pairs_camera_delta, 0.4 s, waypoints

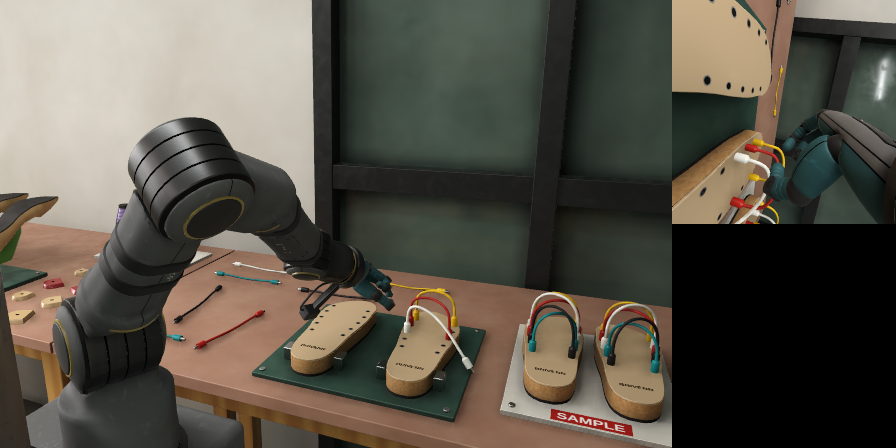R 96 127 913, 77 61 22, 1 -35 94, 10, tips 14 23 90, 14 56 92, 5 36 61. Base. Camera 454, -1 -97 -26

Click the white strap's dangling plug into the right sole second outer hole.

position x=-1 y=-3 z=+0 rotation rx=+0.4 ry=+0.7 rz=+0.8 grip=+2 thumb thumb_x=+1 thumb_y=-3 thumb_z=+4 index index_x=+0 index_y=+4 index_z=+5 middle middle_x=+0 middle_y=+0 middle_z=+1 | base forward=+0 left=+0 turn_left=+0.0
